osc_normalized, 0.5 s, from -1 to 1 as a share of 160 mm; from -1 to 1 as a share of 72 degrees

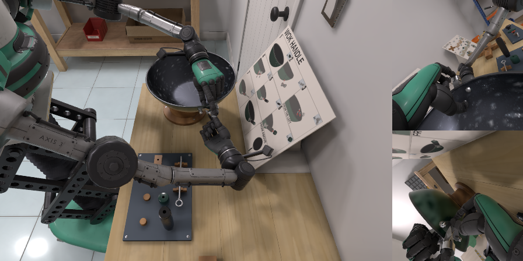R 523 -142 112, -20 82 54, 11 56 -82, 0, tips 20 44 123, 16 57 126, 6 44 75, -10 40 66, -21 39 59. L 515 -146 148, 4 -49 -87, -7 87 -49, 39, tips 16 -14 125, 16 -91 126, 6 -45 63, -10 -43 56, -22 -42 51. Base. Camera 341 -603 646, 17 60 -78, 96 -29 -1

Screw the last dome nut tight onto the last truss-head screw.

[0.000, 0.000, 0.000, 0.000, 0.000, 0.000, 0.80, -0.012, -0.055, -0.004, -0.002, 0.015, -0.001, 0.000, 0.000, 0.000, 0.000, 0.000, 0.000, 0.000, 0.000, 0.000, 0.000, 0.000, 0.000, 0.000, 0.000, 0.000, 0.48, 0.000, 0.000, 0.000, 0.000, 0.000, 0.000, 0.000, 0.000, 0.000, 0.000, 0.000, 0.000, 0.000, 0.000, 0.000, 0.000, 0.000, 0.000]
